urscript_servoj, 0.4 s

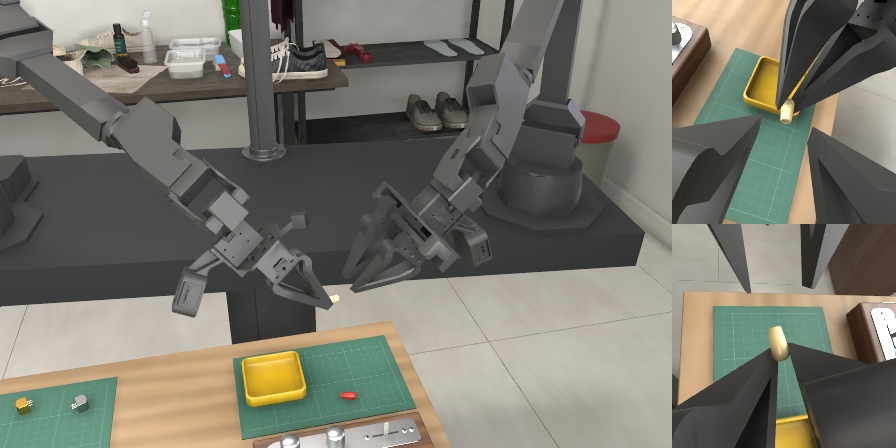R joints 54 35 79 33 27 100, 389 69 103, 19 68 -71, 90 17 41, 8. L joints 37 11 116 65 31 88, 380 113 127, 17 -71 -69, -97 -23 -1, 27. Camera 957 32 538, -86 8 -50, 10 99 -1
servoj([0.9447, 0.6143, 1.3789, 0.5703, 0.4636, 1.7488]) # right
rq_move(225) # right
servoj([0.6399, 0.1849, 2.0189, 1.1288, 0.5404, 1.5412]) # left
rq_move(149) # left

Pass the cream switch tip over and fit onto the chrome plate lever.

rq_move(255) # right
servoj([0.6026, 0.1392, 2.0805, 1.2589, 0.5672, 1.4064]) # left
rq_move(150) # left
